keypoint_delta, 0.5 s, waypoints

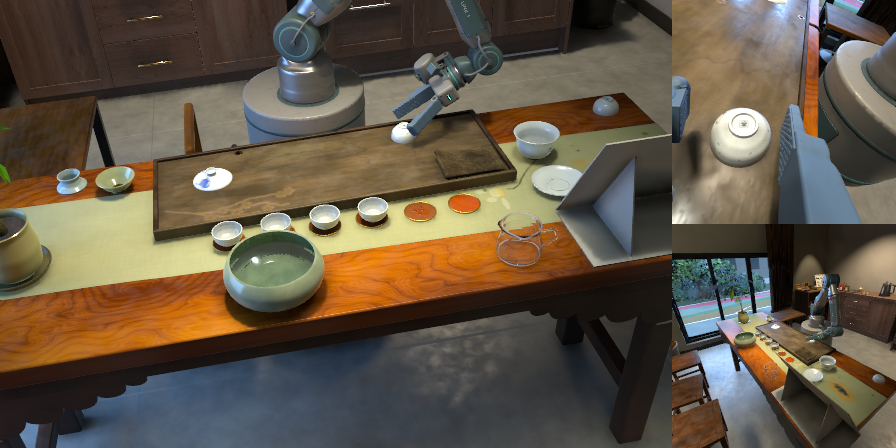R 101 928 1641, -86 49 -14, -18 -4 98, 81. Base. Camera 977, -4 61 79, 100 6 0

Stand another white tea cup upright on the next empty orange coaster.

R495524496500501500500501500 B500500500
